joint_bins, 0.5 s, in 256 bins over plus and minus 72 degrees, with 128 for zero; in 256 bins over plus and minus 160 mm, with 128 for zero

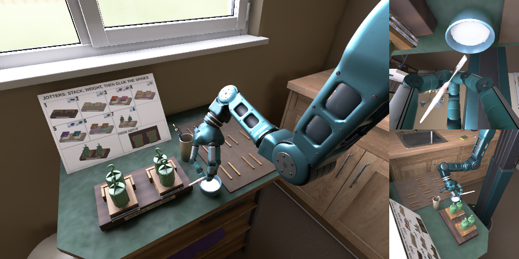R joints -16 6 94 47 -101 157, 277 184 98, -66 12 -75, -38 -90 19, 1, tips 0 -14 151, 5 3 152, -6 4 152. Torso joints 772. Base. Camera -103 266 551, 80 -10 -59, -14 -99 -2

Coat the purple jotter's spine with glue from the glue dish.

99 118 153 129 142 113 17 128 128 128 128 128 128 128 128 128 128 128 128 128
